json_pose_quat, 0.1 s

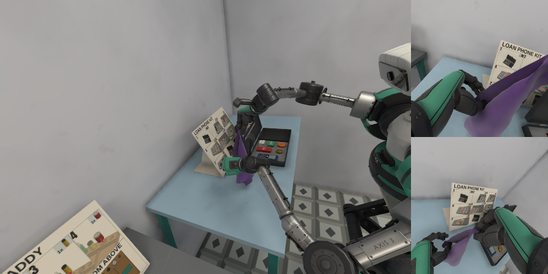R 578 -59 311, 20 -1 -98, 66 -74 14, 0, tips 15 40 125, 24 50 125, 6 49 126, -10 43 56, -22 42 51. L 625 -18 162, 25 -76 -59, -95 -32 0, 17, tips 15 -30 124, 24 -61 126, 6 -63 125, -10 -40 66, -21 -39 59. Base. Camera 346 658 669, 45 -77 -44, -89 -44 -15
{"right": {"position": [0.578, -0.059, 0.311], "rotation": [0.040, 0.928, 0.359, 0.094], "gripper": 0.000, "thumb": [0.015, 0.040, 0.125], "index": [0.024, 0.050, 0.125], "middle": [0.006, 0.049, 0.126], "ring": [-0.010, 0.043, 0.056], "little": [-0.022, 0.042, 0.051]}, "left": {"position": [0.625, -0.018, 0.162], "rotation": [0.265, 0.725, -0.521, 0.365], "gripper": 0.017, "thumb": [0.015, -0.030, 0.124], "index": [0.024, -0.061, 0.126], "middle": [0.006, -0.063, 0.125], "ring": [-0.010, -0.040, 0.066], "little": [-0.021, -0.039, 0.059]}, "base": [0.000, 0.000, 0.000]}

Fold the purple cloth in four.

{"right": {"thumb": [0.016, 0.056, 0.120], "index": [0.022, 0.044, 0.123], "middle": [0.006, 0.041, 0.122]}, "left": {"position": [0.622, -0.016, 0.154], "gripper": 0.010, "thumb": [0.015, -0.034, 0.124], "index": [0.024, -0.058, 0.126], "middle": [0.006, -0.058, 0.125], "little": [-0.022, -0.039, 0.059]}}
